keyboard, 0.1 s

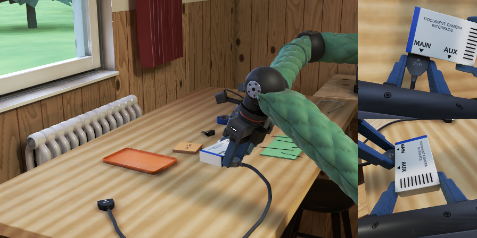R 140 430 1213, -55 59 -60, -73 1 68, 70. L 124 428 1118, -29 92 28, 68 -1 74, 37. Camera 539, 0 28 96, 100 2 0

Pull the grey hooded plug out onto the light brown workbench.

R> x10 L> d2 s3 q1 x36
